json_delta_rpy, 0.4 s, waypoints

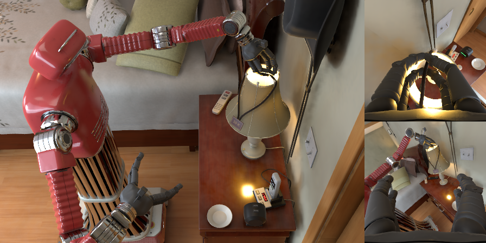R 403 -399 1318, 46 87 -19, 77 -50 -40, 126, tips 18 -74 147, 18 74 147, -18 74 147, -18 -74 147. L 800 83 1274, 58 -34 -74, -67 -72 -20, 0, tips 18 3 147, 18 -6 148, -18 -5 147, -18 4 147. Camera 564 -988 2263, -7 64 -76, 100 3 -7

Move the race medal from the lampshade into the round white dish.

{"right": {"position": {"x": 0.0, "y": -0.1, "z": 0.0}}, "left": {"position": {"x": -35.4, "y": -17.9, "z": 152.2}, "rotation": {"roll": -3.1, "pitch": -10.4, "yaw": -2.0}, "thumb": {"thumb_x": 0.0, "thumb_y": -28.4, "thumb_z": -18.3}, "index": {"index_x": 0.0, "index_y": 39.5, "index_z": -29.4}, "middle": {"middle_x": 0.0, "middle_y": 38.4, "middle_z": -28.4}, "ring": {"ring_x": 0.0, "ring_y": -39.0, "ring_z": -28.4}}}
